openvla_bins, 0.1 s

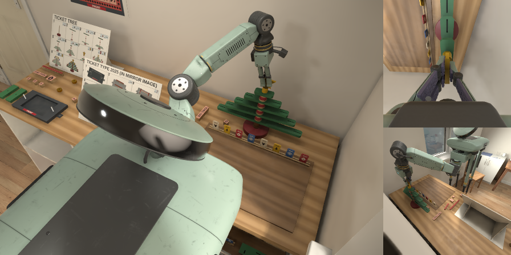R 303 -187 1139, 25 74 63, 42 -67 61, 7. Base. Camera 986, 0 -69 -73

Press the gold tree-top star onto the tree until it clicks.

128 129 129 128 128 128 0 128 128 128
